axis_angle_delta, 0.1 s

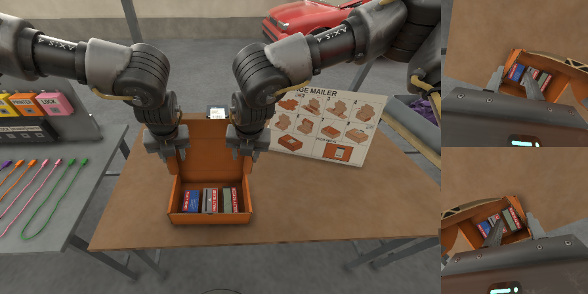R 495 -118 207, 19 -6 -98, -27 -96 1, 49. L 513 99 207, 21 3 -98, 11 -99 -1, 43. Base. Camera 134 -8 614, 71 -7 -70, -9 -100 0

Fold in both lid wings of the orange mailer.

right position: -0.3 -1.3 2.0; rotation: 0.03 -0.01 1.00 15.4; gripper: 6.0
left position: -0.1 1.4 2.0; rotation: 0.00 0.00 -1.00 15.2; gripper: 6.0
base: 0.0 0.0 0.0
